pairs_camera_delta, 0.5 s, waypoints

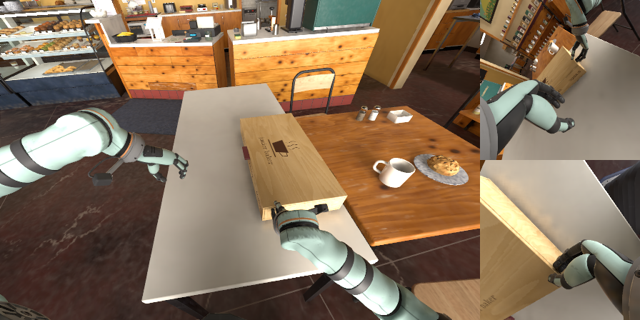R 113 147 558, -12 -44 89, 5 89 45, 13, tips 12 27 105, 18 52 106, 3 53 106. L -182 44 483, -1 63 77, -94 25 -21, 33, tips 13 -18 105, 18 -63 105, 3 -63 105. Base. Head 17 36. Camera 1347, -4 -72 -69

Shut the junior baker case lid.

R: position x=+2 y=+9 z=-11 grip=+38 thumb thumb_x=+0 thumb_y=-22 thumb_z=+0 index index_x=+0 index_y=+21 index_z=+0 middle middle_x=+0 middle_y=+18 middle_z=+0 | L: position x=+1 y=+0 z=+0 rotation rx=+0.2 ry=+0.1 rz=+0.6 grip=+36 thumb thumb_x=+0 thumb_y=+20 thumb_z=+0 index index_x=+0 index_y=-17 index_z=+0 middle middle_x=+0 middle_y=-17 middle_z=+0 | base forward=+0 left=+0 turn_left=+0.0
